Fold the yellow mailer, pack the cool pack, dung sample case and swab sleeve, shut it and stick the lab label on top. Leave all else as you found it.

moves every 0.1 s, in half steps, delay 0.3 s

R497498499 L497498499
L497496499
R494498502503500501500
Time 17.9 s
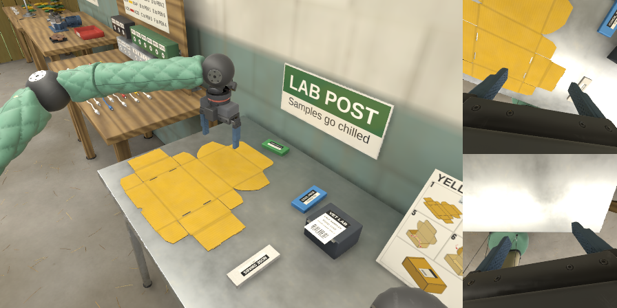C536 R544647290500600500575500434110e507603169 L489636452500600500576500435110e364598464

R492498507505502502500
R488500513508502504500
R486504520511502507500
R482504526514504510500e516526509
R480504531518504513500e515526507
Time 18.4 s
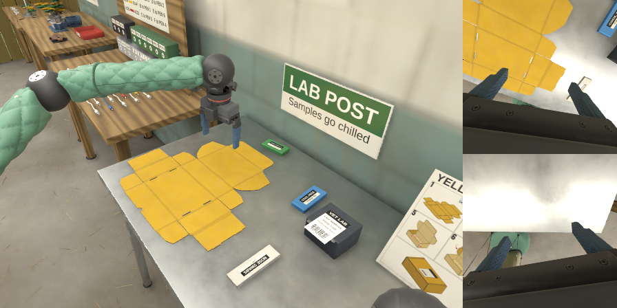C536 R544647291499600502575502434110e507604169 L489636452500600500576500434110e364598464

R475502537520504514500
R472502545523506515500
R469500550526508518500
R465496556529510521500
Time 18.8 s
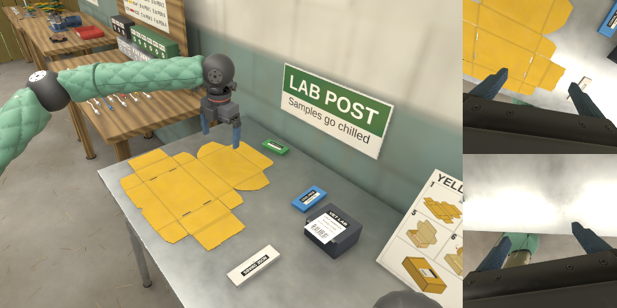C536 R541649297492599512573514433110e508607169 L489636452500600500576500434110e364598464

R464488558531512525500
R462482565532514529500
R460478570533514531500e528558519
R461470572534516534500e527556520
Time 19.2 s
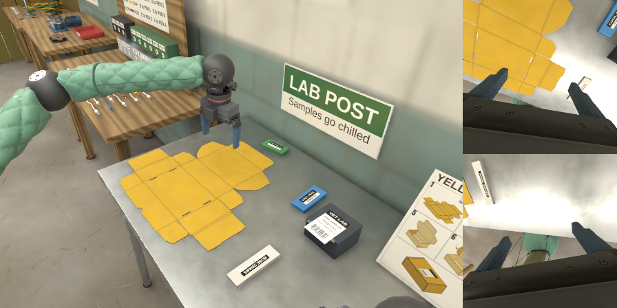C536 R535649307480593531565536433110e510612170 L489636452500600500576500434110e364598464

R463462573535518538500e525552523
R466452575535520543500
R469444573533520543500
R475438576533522548500
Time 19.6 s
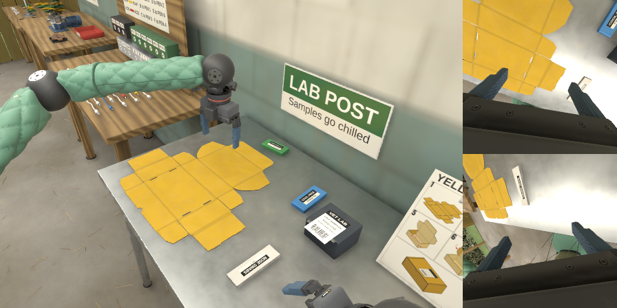C536 R527645322465576555547565439110e513620171 L489636452500600500576500435110e364598464

R480434573532522552500
R488432571529522555500
R498428569527524561500e534554541
R508430567523526562500e531544544 Le512504498
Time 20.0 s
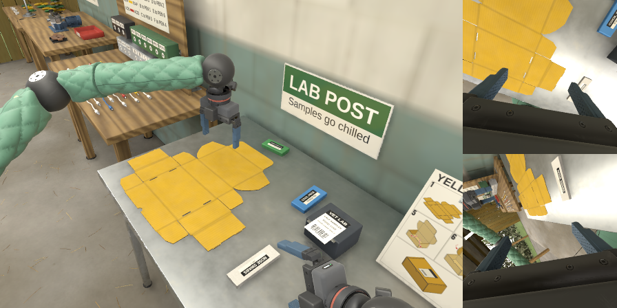C536 R521634339455546576512588454110e518628175 L489635452500600500576500434110e364598464

R514436565520526565500e534538545
R523432573520528576500e538542556 L496498500
R534436579516530584500e541540566
R536460570508526574500e536532563
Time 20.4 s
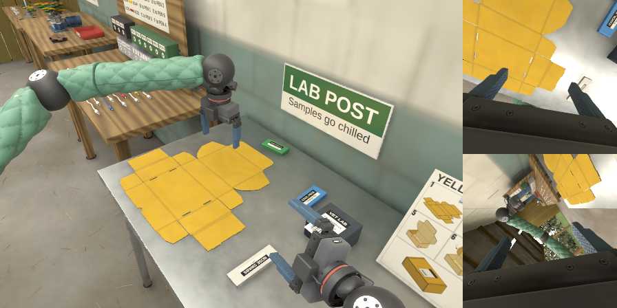C536 R520622352456515588472591471110e523636181 L489635452500600500576500434110e364598464

R536476563503524571500e534526562
R536492563497524573500
R534508564493524573500
R529522566488524571500e533514573
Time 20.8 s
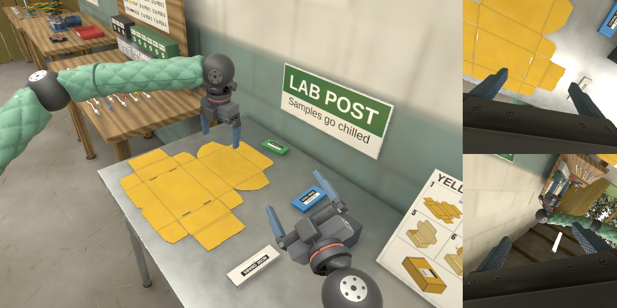C536 R527610369477484596421561491110e530643192 L489636452500600500576500434110e364598464

R521540563483524568500e531510572
R513556559478524568500e529502572
R503564554473524565500e528494571
R492574548468522563500e526486571
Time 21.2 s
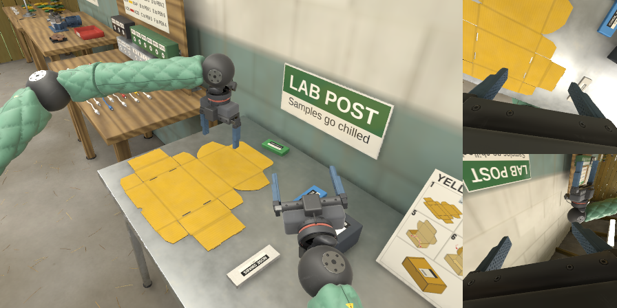C536 R535611383504483598401511506110e536645205 L489636452500600500576500434110e364598464

R484580538467522559500e523482573
R481578524465524556500e520476565
R479574512463526554500e518472561
R481562501466526551500e515466552
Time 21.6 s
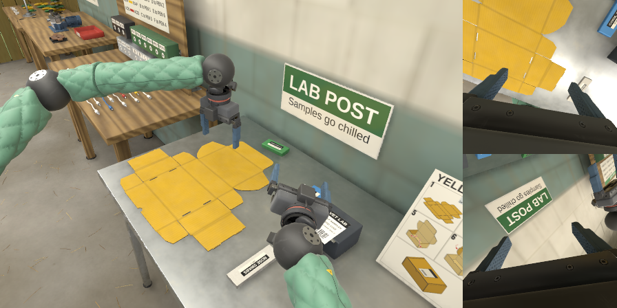C536 R537626395523509597410465525110e542643219 L489636452500600500576500434110e364598464

R486552492469528550500e510464545 Le514504497
R490540485471528547500e508462540 Le514502497
R492534477472530545500e505460532
R492524473474532539500e504460528
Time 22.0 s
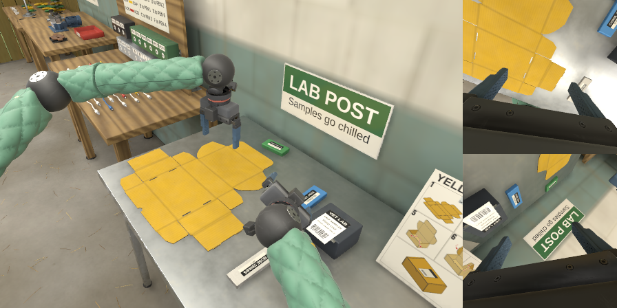C536 R533643399529544585436442551110e545637230 L489636452500600500576500434110e364598464

R494516472475532537500e503464526
R495512468477532536500e501466525
R494508466476532532500e500462523
R491502465477532530500e499462522
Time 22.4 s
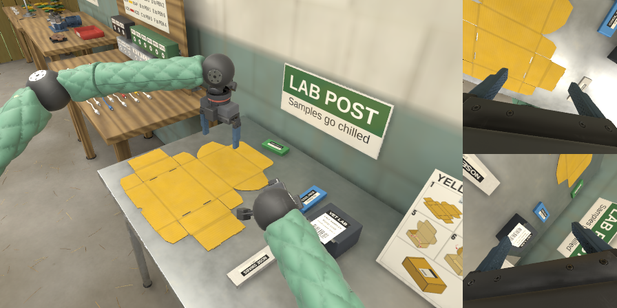C536 R532651394527569567471439574110e546628235 L489636452500600500576500434110e364598464

R489496466478532527500e499462520
R491494463479532525500e497466516
R491492463480530522500e497468514
R489490464480528520500e497470516
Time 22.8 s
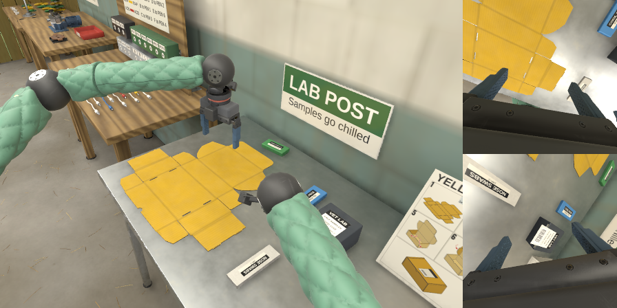C536 R531653387522585548506450586110e546619238 L489636452500600500576500434110e364597464

R488486466481526518500e497470516
R488484466480524516500e497474516
R486484469481522513500e497474514
R487484471483522513500e497476514
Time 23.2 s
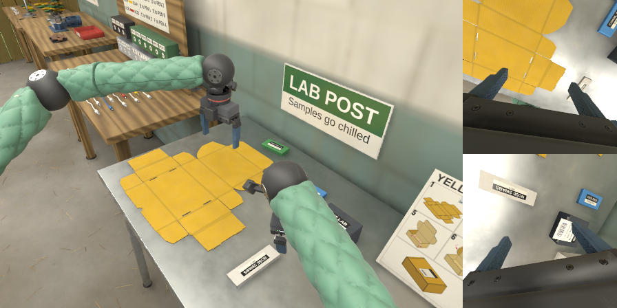C536 R530653379515594530533466588110e545612239 L489636452500600500576500434110e364597464

R490482474485520512500e497478514
R491484476486518509500e498482511
R490484478488516507500e498482511
R490484480489514506500e498484511
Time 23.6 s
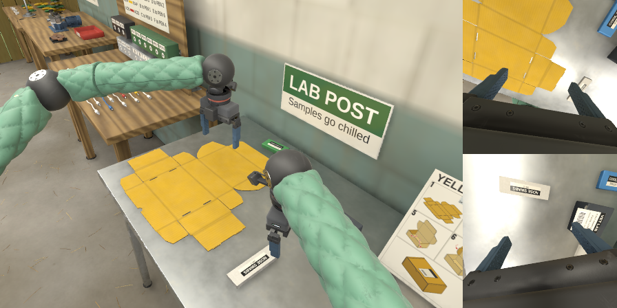C536 R527650372508598515552483584110e543605239 L489636452500600500576500434110e364597464

R491484482491510505500e498488511
R491488486491508505500e500492511
R494488489493508505500e500494513
R495490493496506501500e500494513
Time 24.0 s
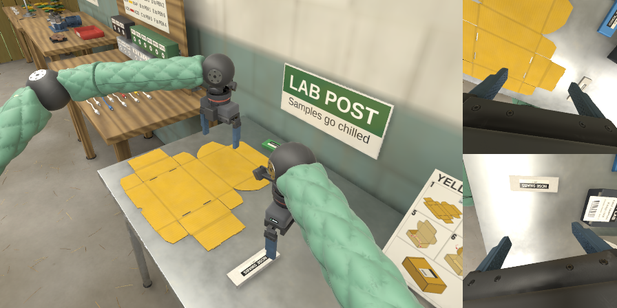C536 R526647367503600506563494578110e542601239 L489636452500600500576500434110e364597464

R495494493498504501500
R494494496498502501500
R497496499
hold
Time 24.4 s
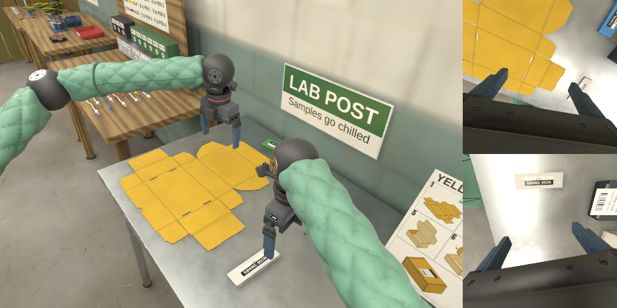C536 R525645365500600501567499574110e542599239 L489636452500600500576500434110e364597464

hold
hold
hold
R496496500
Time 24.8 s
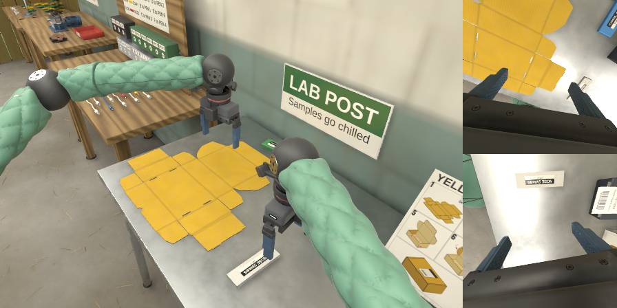C536 R525645365500600500568500574110e542598239 L489636452500600500576500434110e364597464

R494494500
R494492500
R496494500
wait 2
R492506514500500500495 L487506505500510500500
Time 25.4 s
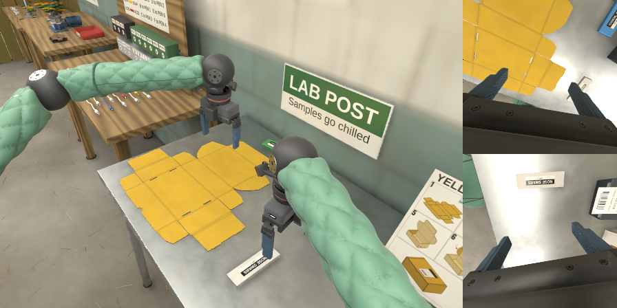C536 R525644365500600500568500574110e542598239 L489636452500600500576500434110e364597464

R488514532500500500487 L476516511500520500500
R484522549 L466528517499530498500
R483528558500500500492e506496568 L462532518499536498500
R481530558e505498571 L460534519500538500500
R481530558500500500492e504500573 L460534519500538500497
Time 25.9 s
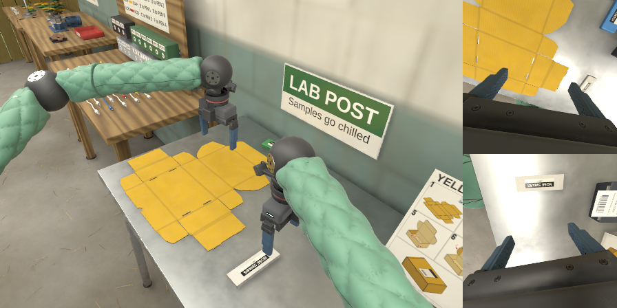C536 R524646368500600500568500574097e542598243 L487637453499600500571501429110e362599465

R481530558 L459534517500538500500
R481528558502500499492 L458534520500538500496
R481530558 L460534519500538500500
R482530560502500499492 L460534519500538500500
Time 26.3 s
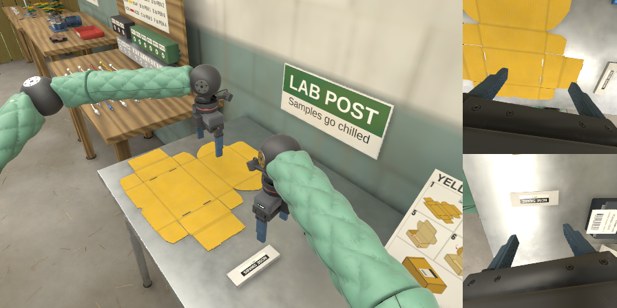C536 R520653380499600499568501574081e543597256 L479646457500600500548500412110e353605469

R482530560e497506578 L460536519500538500500e471528509
R481528558499500498491 L460534519500536500500
R481528558 L458532520500536500500
R481530558500500500492 L460534519500538500497
